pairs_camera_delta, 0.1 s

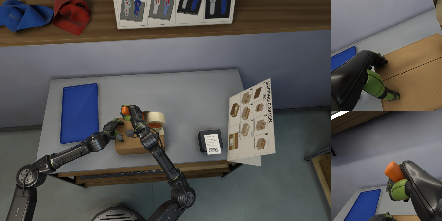R -217 3 1015, -82 -10 56, 18 -98 9, 0, tips 13 60 105, 20 37 72, 5 40 66, -9 34 63, -17 25 73. L -240 116 1173, 32 35 88, 8 92 -39, 83, tips 17 2 125, 21 -96 126, 4 -97 125, -11 -97 121, -28 -97 106. Base. Camera 1237, 1 -44 -90

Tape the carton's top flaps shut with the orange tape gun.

R: position x=-20 y=+3 z=+6 rotation rx=-0.3 ry=+1.3 rz=-0.7 thumb thumb_x=+6 thumb_y=+18 thumb_z=-13 index index_x=+0 index_y=-1 index_z=-2 middle middle_x=+3 middle_y=+2 middle_z=-6 ring ring_x=+1 ring_y=+3 ring_z=-2 little little_x=+1 little_y=+0 little_z=+0 | L: position x=+1 y=+4 z=+8 rotation rx=-0.9 ry=+0.2 rz=+0.1 grip=-1 thumb thumb_x=-1 thumb_y=+0 thumb_z=+0 index index_x=+0 index_y=+0 index_z=+0 middle middle_x=+0 middle_y=+1 middle_z=+0 ring ring_x=-2 ring_y=+0 ring_z=+1 little little_x=+0 little_y=-1 little_z=+0 | base forward=+0 left=+0 turn_left=+0.0
